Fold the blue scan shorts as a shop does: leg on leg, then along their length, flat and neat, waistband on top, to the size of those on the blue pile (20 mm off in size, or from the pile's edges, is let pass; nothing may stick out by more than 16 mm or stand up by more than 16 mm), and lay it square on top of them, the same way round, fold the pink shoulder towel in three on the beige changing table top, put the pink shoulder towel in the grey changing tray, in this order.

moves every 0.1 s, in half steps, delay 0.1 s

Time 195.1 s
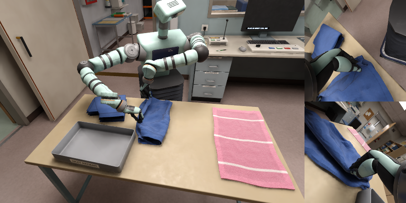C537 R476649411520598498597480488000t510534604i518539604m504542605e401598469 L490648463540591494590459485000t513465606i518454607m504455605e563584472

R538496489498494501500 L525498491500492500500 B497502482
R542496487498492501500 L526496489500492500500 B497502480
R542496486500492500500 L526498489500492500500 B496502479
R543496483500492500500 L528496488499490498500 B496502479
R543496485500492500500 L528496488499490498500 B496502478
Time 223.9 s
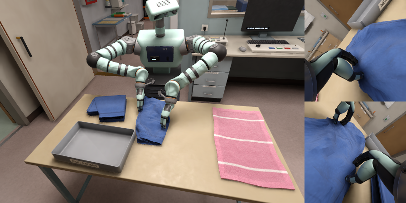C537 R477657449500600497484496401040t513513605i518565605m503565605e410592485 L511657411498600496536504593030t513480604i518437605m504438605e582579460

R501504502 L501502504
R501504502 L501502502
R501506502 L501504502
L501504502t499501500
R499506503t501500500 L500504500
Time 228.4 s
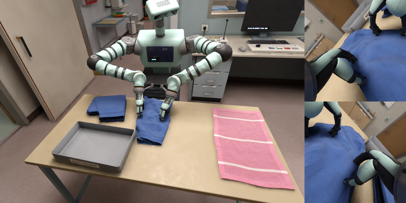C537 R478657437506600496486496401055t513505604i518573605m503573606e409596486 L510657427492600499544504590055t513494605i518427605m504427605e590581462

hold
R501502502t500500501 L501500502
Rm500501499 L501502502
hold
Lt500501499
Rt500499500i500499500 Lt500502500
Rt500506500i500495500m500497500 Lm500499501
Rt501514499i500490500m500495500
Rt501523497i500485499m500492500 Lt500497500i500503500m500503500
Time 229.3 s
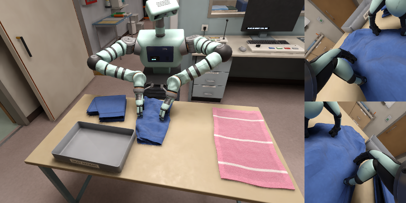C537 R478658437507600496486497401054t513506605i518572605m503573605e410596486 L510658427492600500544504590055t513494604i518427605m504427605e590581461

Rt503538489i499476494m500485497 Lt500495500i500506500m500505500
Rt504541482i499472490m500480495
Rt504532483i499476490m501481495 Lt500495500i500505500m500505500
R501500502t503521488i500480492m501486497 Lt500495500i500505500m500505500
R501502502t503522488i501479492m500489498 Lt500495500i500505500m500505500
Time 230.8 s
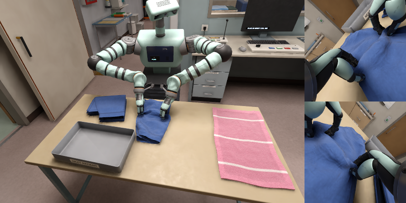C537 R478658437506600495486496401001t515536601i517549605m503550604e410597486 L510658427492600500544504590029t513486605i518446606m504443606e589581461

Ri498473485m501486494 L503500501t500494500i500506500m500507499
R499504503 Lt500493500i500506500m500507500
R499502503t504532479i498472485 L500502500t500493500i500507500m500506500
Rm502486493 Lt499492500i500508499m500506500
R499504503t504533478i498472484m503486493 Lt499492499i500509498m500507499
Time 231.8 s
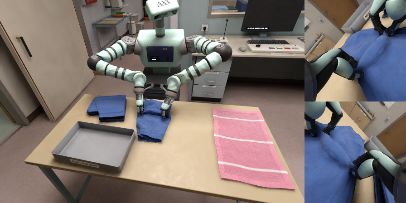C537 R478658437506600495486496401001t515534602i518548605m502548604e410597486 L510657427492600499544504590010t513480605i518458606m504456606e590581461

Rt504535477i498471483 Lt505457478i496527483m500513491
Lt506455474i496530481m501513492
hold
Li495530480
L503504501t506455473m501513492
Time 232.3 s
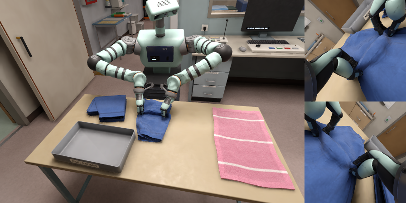C537 R478658437506600495486496401001t515534602i518548605m502547605e410597486 L510657427492600499544504590004t513476605i518459605m503459604e590581461

hold
Rm503485492 L501502502
Lm501514492
hold
hold
Lt506454473
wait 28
R498502501 L503500501
R498498501 L503498501
R499494503 L500494500
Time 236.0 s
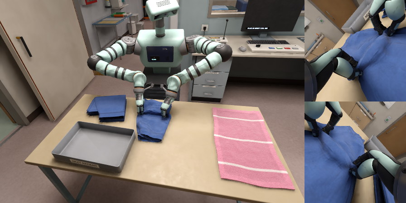C537 R478658437506600495486496401001t515534602i518548606m502547605e410597486 L510657427492600499544504590003t513475605i518459605m504460605e590581461

R499486503i498470483 L501488502
R499478503 L503480501
R501474502t504536476 L503476503
R501470502i498470482 L501470504
R499468503m503485492 L499468503
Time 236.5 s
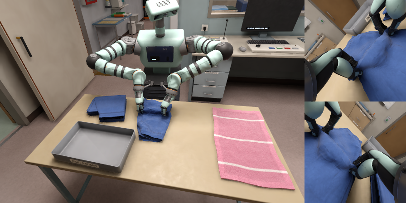C537 R478653437507600496486496401001t515534603i518548606m502546605e409594486 L511653427492600500544504590003t513474605i518459605m504460605e591578462

R499466503 L501468502
R499468503 L501468502
R499470503 L501470502
R501472502 L501472502
R501478502t504537475 L501478502
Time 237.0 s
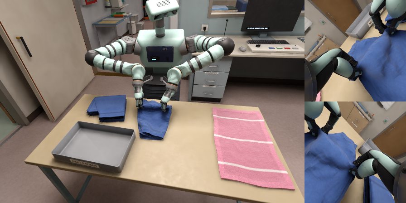C537 R478645437507600495486496401001t515534603i518548606m502546605e408589487 L511645427492600499544504590003t513474605i518459605m504460605e591573464

R499482503 L501484502
R498486501 L501486502
R500490500i498469482 L501490502
Rm502484491
hold
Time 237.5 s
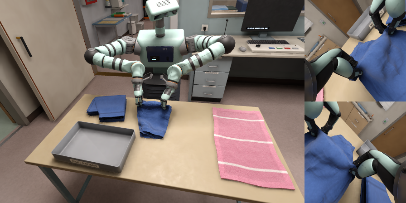C537 R478642437506600495486496401001t515534603i518548606m502546605e408587487 L510642427492600499544504590003t513474605i518459605m504459605e592571464

hold
R501494504 L501494502
R501488504 L501488502
R499480503498500501500 L501480502498500501500
R499474503 L501472502
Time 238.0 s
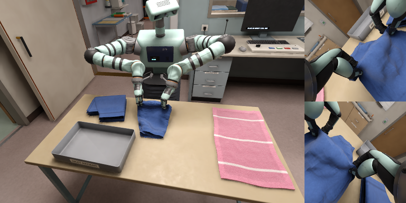C537 R478641437506600495486496401001t515534603i518548606m504546606e408586487 L511640427492600499544504590003t513474605i518459605m504459605e592570465

R500464500496500501500 L501464502496500501500e498476507
R499456498496500501500 L500458500e498476507
R497452497496500501500 L499450498496498501500e503482509
R499448496494500502500 L501446496494498502500e506478511
R499448496494498502500 L501448496
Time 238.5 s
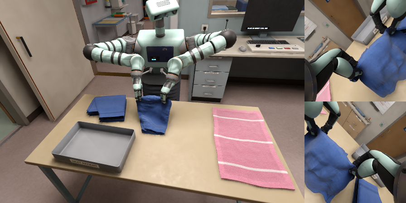C537 R477630436505600492486493401001t515534603i518548606m504546606e408581488 L510630426491600496543508590003t513474605i518458605m504459605e593564467

R498448494496498501500 L501448496496500501500
R497448491494498502500 L500448494492498503500
R497448491492498503500 L499448492492496501500
R498448488492496503500 L501448491492496501500i494531479
R497448484492494503500 L500448489492496503500
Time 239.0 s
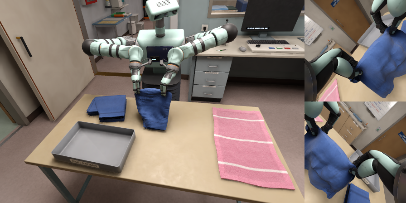C537 R477616433504599486489487402001t516534603i518548606m504546606e408574490 L510616424490599490541513590003t513474605i518458605m504459605e594558470

R498450482491496503500 L500450487491494503500
R499454479491496503500 L501452485490494501500m501515490
R498456475490496501500 L500456483492496501500
R497458473492494501500 L500458481492494503500
R496464472492494501500 L501464478492494503500
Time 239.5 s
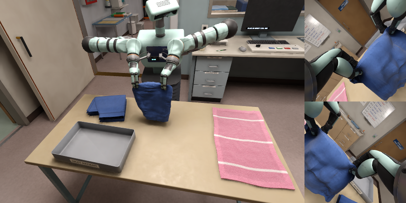C537 R476604426503598479494479402001t516534603i518548606m504546606e408570490 L510604419489598482537521591003t513474605i519458605m504459605e594554472

R498466469492494501500 L500466477492494501500
R498468465494494502500 L499468473492494501500
R497472461494494502500 L500470468494494502500e482492498
R497476461492494501500 L501474466494494502500e482496496
R498480463492496501500 L500478468494494500500
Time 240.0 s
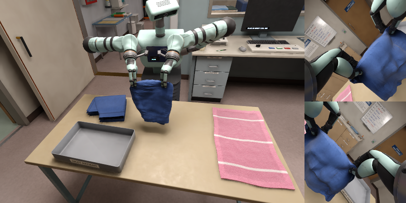C537 R476596416503596473500473404000t516534603i518548606m504546606e410570489 L510595410488596476531527591003t513474605i519458605m504459605e591552473

R500484468494496502500 L500484475494496500500
R500486475 L502486480494496502500
R501490485497498499500 L502490487
R500494494 L502494493
R499496498498500501500
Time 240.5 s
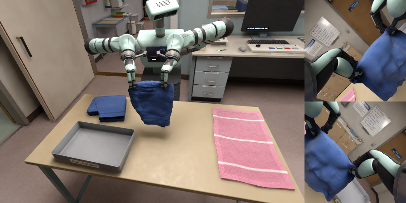C537 R475593408504595470503470405000t516534603i518548606m504546606e413572487 L510593403489595472528530591003t513474605i519458605m504459605e588552471

L501496502
hold
hold
hold
hold
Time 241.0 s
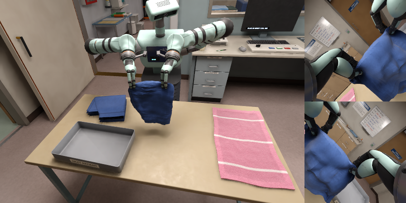C537 R475593407503595470503470405000t516534603i518548606m504547606e413572486 L510593403489595472528530591003t513474605i519458605m504459605e588552471

hold
hold
hold
hold
hold
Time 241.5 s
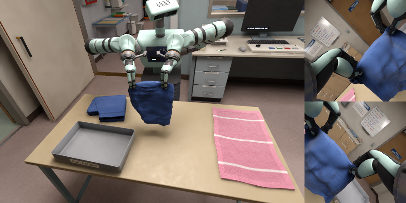C537 R475593407503595470503470405000t516534603i518548606m504547606e413572486 L510593403489595472528530591003t513474605i519458605m504459605e588552471

hold
hold
hold
hold
hold
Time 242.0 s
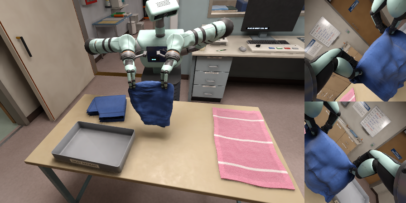C537 R475593407503595470503470405000t516534603i518548606m504547606e413572486 L510593403489595472528530591003t513474605i519458605m504459605e588552471

hold
hold
hold
B499498500
B497492502
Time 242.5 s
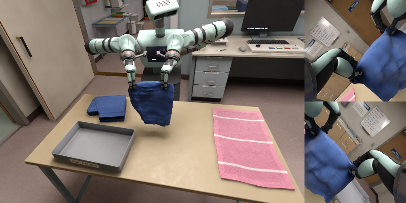C537 R475593407503595470503470405000t516534603i518548606m504547606e413572486 L510593403489595472528530591003t513474605i519458605m504459605e588552471

B494484505
B490475507
B487466509
B484459511
B482453512
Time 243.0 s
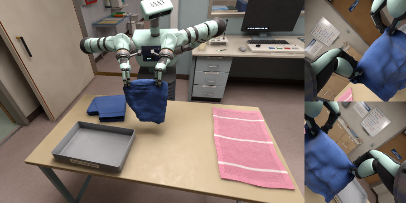C537 R467593413504595470505470405000t516534603i518548606m504546606e404572490 L502593409489595472525530592003t513474605i519458605m504459605e580552478

B480448513
B478444515
B477440516
B476438517
B476436517
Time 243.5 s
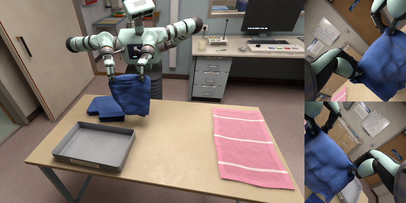C537 R447593426506595470511470405000t516534603i518548606m504546606e381572499 L481593424491595471520530593003t513474605i519458605m504459605e556552497

B476437516
B476439516
B477442516
B479445515
B481450513
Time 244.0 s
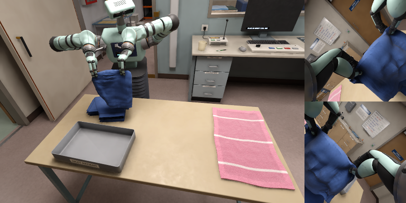C537 R423593439508595470517470406000t516534603i518548606m504546606e353572507 L457592439493595470514530594003t512474605i519458605m504459605e528552516

B484457511
B486464509
B489471508
B492479506
B495488503
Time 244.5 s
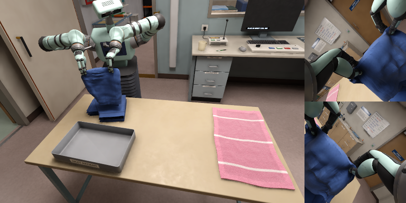C537 R407593445509595471520470407000t516534603i518548606m504546606e334572511 L442592447494595470511530595003t512474605i519458605m504459605e508552528

hold
hold
Li494530479
hold
hold
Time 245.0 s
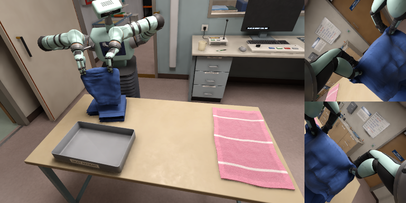C537 R407593446509595471521470407000t516534603i518548606m504546606e331572512 L442593448494595470510530595003t512474605i519458605m504459605e506552529

hold
hold
hold
hold
hold
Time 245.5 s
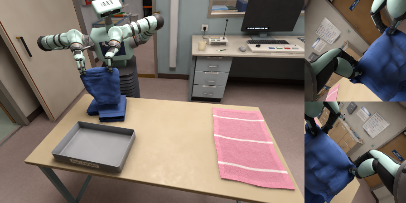C537 R407593446509595471521470407000t516534603i518548606m504546606e331572512 L441593448494595470510530595003t512474605i519458605m504459605e506552530

hold
hold
hold
hold
hold
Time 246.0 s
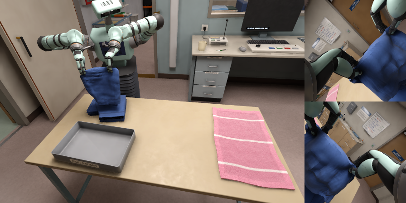C537 R407593446509595471521470407000t516534603i518548606m504546606e331572512 L441593448494595470510530595003t512474605i519458605m504459605e506552530

hold
hold
R500496500 L500496500
R499494498 L499494498
R499494492 L501494491
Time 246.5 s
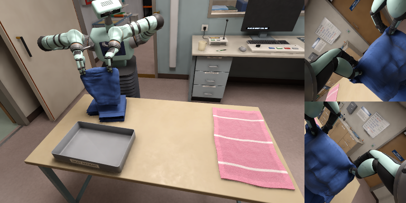C537 R407593446509595471521470407000t516534603i518548606m504546606e331572512 L441592447494595470510530595003t512474605i519458605m504459605e506552529

R501492485 L502492487
R501492478498500501500 L502492480
R502492474 L502492474497500499500
R500494470 L500494470
R499494466497500499500 L501494468
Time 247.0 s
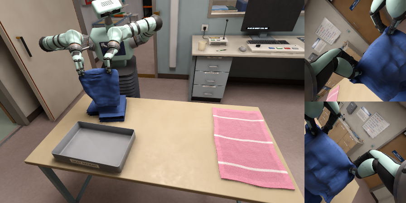C537 R407592439509595471521469407000t516534603i518548606m504546606e334572511 L442592441495595470511531595003t512474605i519458605m504459605e503554527

R501494466 L501494468496500501500
R501496468 L503494467
R503496467496500499500 L503496467496498499500
R502496463 L503498465
R501500461496500499500 L502500463496500499500
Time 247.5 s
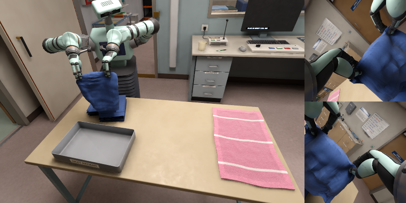C537 R408591429509595469521467408000t516534603i518548606m504546606e339574508 L442591431495595468510532594003t512474605i519458605m504459606e498557523

R501504461494500500500 L503502461496500499500
R501506461 L503504461494500500500
R501506466496502499500 L503506465494500500500
R500508477494502500500 L502510476494500500500i494531479
R501512485492500501500 L502512487493500498500
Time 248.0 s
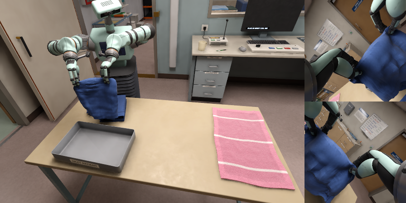C537 R408594418509593466520464409000t516534603i518548606m504546606e347577506 L443594420495593465510536593003t512474605i519458605m504459606e492563519

R500522494491500499500 L501522496491500499500e497512497
R499530503489500498500 L500530500487500500500
R499534504487500498500 L501532504485500501500
R500534506485500501500 L501534508487500498500
R498528513485500501500 L499530515487500498500
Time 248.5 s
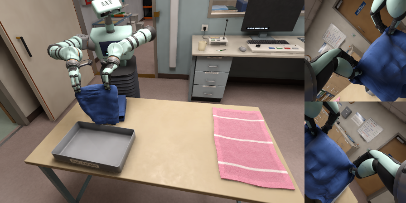C537 R408602416510589456520455413000t516535603i518549606m504546606e345583506 L443602418495589455511545589003t512473605i519458606m504458606e493566518

R497524522487500498500 L500524523485500499500
R498520530487500498500e474520505 L500520530487500500500
R497514535487500500500 L499514534487500500500
R499510532489500500500t503537475 L499510532489500500500
R498506526494500500500i498468481 L499506528493500498500e511506502
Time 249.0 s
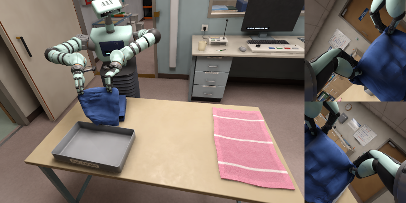C537 R408608422511583445520444419000t516535603i518549606m504546606e337589507 L443608424496583444511556582003t512473604i519458606m504458606e500571519

R498502520496500499500 L498504520496500499500e505500502
R498500513m501483490 L500500513e501508497
L501496508498500501500e499508496
hold
hold
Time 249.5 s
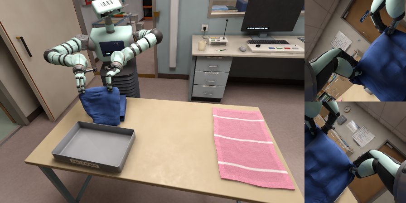C537 R408609425511581443520442421000t516535603i518549606m502546606e334591508 L442609427496581442511558581003t512473604i519458606m504458606e503571519

hold
hold
hold
hold
hold
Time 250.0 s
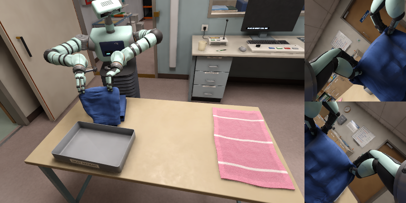C537 R408609425511581443520442421000t516535603i518549606m502546606e334591508 L442609427496581442511558581003t512473604i519458606m504458606e503571519

hold
hold
hold
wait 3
R500498506498500501500 L500498506
R499502509496500499500 L501500510497498499500
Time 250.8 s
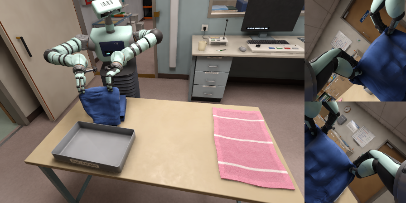C537 R408609425511581443520442421000t516535603i518549606m502546606e334591508 L442609427496581442511558581003t512473604i519458606m504458606e503571519

R498506511494500500500 L500504513493498498500
R497508516492500501500i498467481 L499508515491500499500
R497514522489500500500 L499514522489500500500
R499518528487500498500 L499518528487500500500
R498522530485502499500 L500520530485500499500
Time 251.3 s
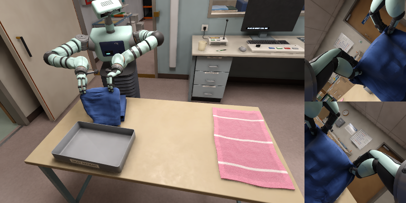C537 R407613429512577437520436426000t516535603i518549607m502546606e332595509 L442613431497577436511564576003t512473604i519458606m504458606e505575520

R496522531483502500500 L499520532482500498500
R497522533483500500500e488532508 L499522532483500500500e508532499
R497522533483500500500e489530510 L499522532483500500500e506530498
R497520535485500499500 L497520535485500499500
R497520535487500498500 L497520535487500498500
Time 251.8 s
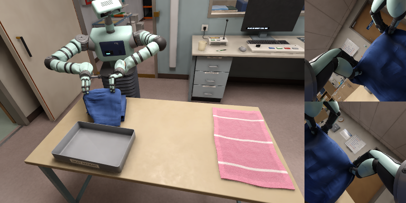C537 R407619437512566426519425437000t516535603i518549607m502546606e327604512 L441619439498566425512575565003t513473604i519457606m504458606e509583520

R497520533489500500500 L499520534489500500500
R499520532489500500500 L499520534489500500500m501517489
R499518532489500500500i497466480 L499518532489500500500
R498516530491502499500e496520508 L500516530491500499500e499522498
R498512524494502500500e498514505 L498512526494500500500
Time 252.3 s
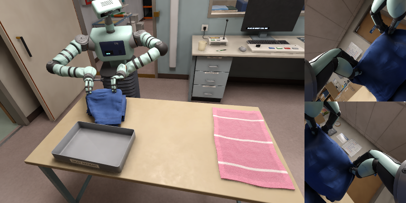C537 R406625445513558419518419445000t516536603i518549607m502546606e325613515 L441625448498558419513581557003t513473604i519457606m504458606e511592520

R498508520494500500500i497466480 L498508520494500500500
R499504515 L500504513
R501502508 L501500508
R499498504 L500498506
hold
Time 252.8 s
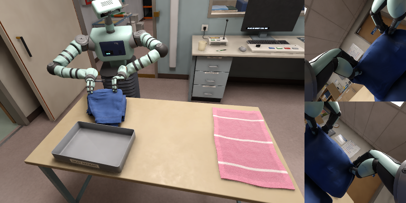C537 R406627449513555417518417448000t517536603i518550607m502546606e324616517 L441627451498555417513583555003t513473604i519457606m504458606e512595521

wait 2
R499498503 L501498504497500499500
R499500504498500501500 L500500506
R499502509 L501502508
R498504513497500499500t503537475 L500504513498498501500
R500506517 L500508517496498501500
